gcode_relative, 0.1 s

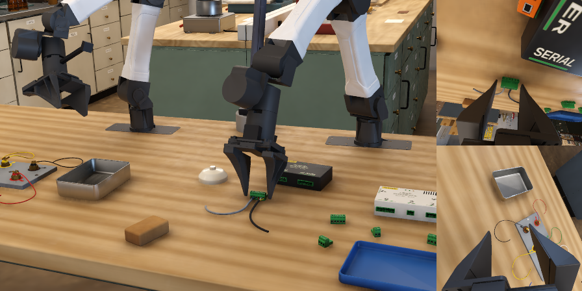R 324 -342 127, 54 34 -77, 84 -31 45, 75. L 448 131 15, 47 -4 -88, 8 100 0, 46. Camera 1512 430 479, -89 -32 -32, -32 95 -4

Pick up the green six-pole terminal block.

T2 G91 G1 X0.0 Y0.0 Z0.0 A0.0 B0.1 C0.0 S37.4
